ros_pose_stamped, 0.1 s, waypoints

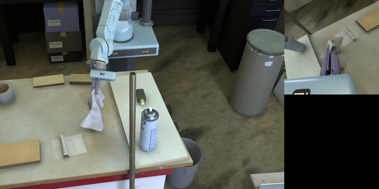R 740 -212 1064, 79 -25 -56, -30 -95 1, 2. Base. Camera 1818 -280 2034, -72 18 -67, 19 98 6
pose: {position: {x: 0.7400, y: -0.2118, z: 1.0642}, orientation: {x: 0.872, y: -0.132, z: 0.465, w: 0.074}}
gripper: {position: 0.0022}
base: {forward: 0.0000, left: 0.0000, turn_left: 0.000}

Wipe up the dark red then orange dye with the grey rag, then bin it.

pose: {position: {x: 0.7399, y: -0.2120, z: 1.0640}, orientation: {x: 0.872, y: -0.134, z: 0.466, w: 0.075}}
gripper: {position: 0.0000}
